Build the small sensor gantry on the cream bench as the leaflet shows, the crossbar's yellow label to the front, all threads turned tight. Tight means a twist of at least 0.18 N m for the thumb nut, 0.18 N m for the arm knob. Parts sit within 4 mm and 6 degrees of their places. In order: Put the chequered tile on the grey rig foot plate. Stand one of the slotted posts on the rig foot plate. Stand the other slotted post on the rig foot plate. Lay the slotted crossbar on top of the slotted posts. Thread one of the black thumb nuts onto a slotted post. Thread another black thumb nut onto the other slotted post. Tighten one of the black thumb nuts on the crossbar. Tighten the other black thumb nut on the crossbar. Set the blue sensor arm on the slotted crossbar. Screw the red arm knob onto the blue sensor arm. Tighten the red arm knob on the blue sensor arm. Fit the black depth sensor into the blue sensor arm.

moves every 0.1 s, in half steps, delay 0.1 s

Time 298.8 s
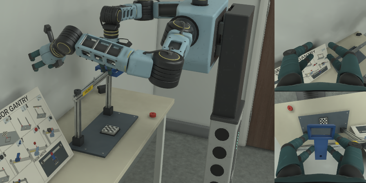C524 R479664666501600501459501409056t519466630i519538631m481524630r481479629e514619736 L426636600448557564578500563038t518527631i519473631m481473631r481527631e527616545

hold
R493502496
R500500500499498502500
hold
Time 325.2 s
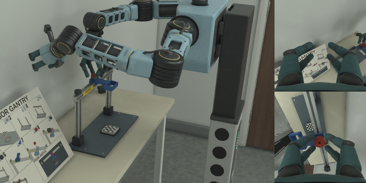C524 R464671667500600500410500544025t519480631i519521631m481520631r481479631e513617727 L426636601448557564578500563038t518527631i519473631m481473631r481527631e528616545

R503498502500344500500
R503498502500344500500
R503500502498342499500e499492497
R503500502498342499500
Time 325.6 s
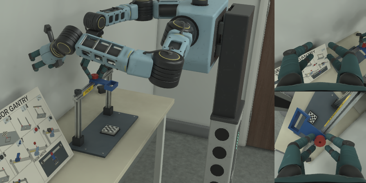C524 R464671667500600500409500459025t519480631i519521631m481520631r481479631e513616727 L426636600448557564578500563038t518527631i519473631m481473631r481527631e528616545

R502500501500344500500
R502498501500344500500
R503498499500344500500
R504498500500344500500e500498496
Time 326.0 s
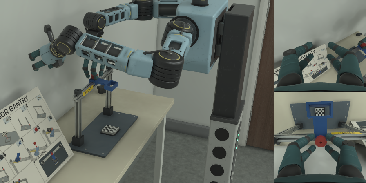C524 R464671667500600500484500401025t519480631i519521631m481520631r481479631e513616727 L426636601448557564578500563038t518527631i519473631m481473631r481527631e527616545

R504498500500344500500
R503498502500342500500
R503500502500342500500e498494495
R503500502500344500500
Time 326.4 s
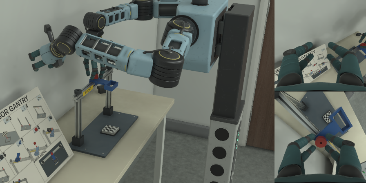C524 R464671667500600500566500425025t519480631i519521631m481520631r481479631e513615727 L426636601448557564578500563038t518527631i519473631m481473631r481527631e528616545

R502498501500344500500t500506500i500495500m500495500r500505500
R503498502500344500500
R503498502500344500500t500506500i500495500m500495500r500505500
R503500502500344500500t500506500i500495500m500495500r500505500e501498498
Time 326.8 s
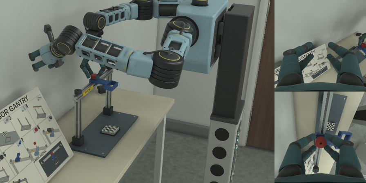C524 R464671667500600500600500491018t519484631i519518631m481518631r481482631e513615727 L426636600448557564578500563038t518527631i519473631m481473631r481527631e527617546

R503498502500370500500t500506500i500495500m500500499r500505500
Rt500506500i500495500m500501500r500502500
R503498502500466500500i500495500r500500499
R503500502500496500500t500500499i500495500
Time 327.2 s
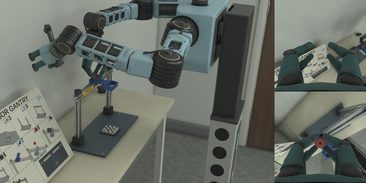C524 R464671667500600501580499561006t519490632i519513631m481516631r481485632e513615727 L426636600448557564578500563038t518527631i519473631m481473631r481527631e527616545

R503500502500530500500i500495500
R503498502500578500500t500502499i500499499m500499499r500502499
R503498502499618502500t500506498i500495497m500493498r500507498e500498500
R502498501499642502500t500510497i500491495m500489496r500512496
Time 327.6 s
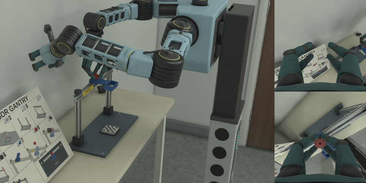C524 R464671667500600501586499551002t519490631i519509631m481516631r481485631e513615727 L426636601448557564578500563038t518527631i519473631m481473631r481527631e528616546

R502498501499652502500t500510496i500488494m500487495r500513495
R503498502500654500500i500489495
R503498502500656500500e500500496
R503498502500656500500
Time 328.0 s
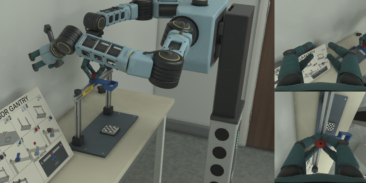C524 R464671667500600500596500472000t519495630i519508630m481514630r481488630e513616727 L426636601448557564578500563038t518527631i519473631m481473631r481527631e527617545

R502498501500656500500
R502498501500656500500e500496496
R502498501500656500500
R503498502500656500500
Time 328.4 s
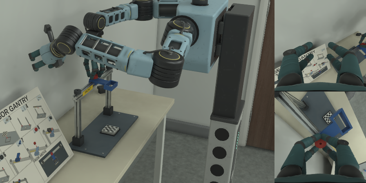C524 R464672667500600500530500405000t520495630i519508630m481513630r481488630e513615727 L426636601448557564578500563038t518527631i519473631m481473631r481527631e527617545

R503498502500656500500
R503498502500656500500
R503498502500656500500e501500498
R503498502502656501500
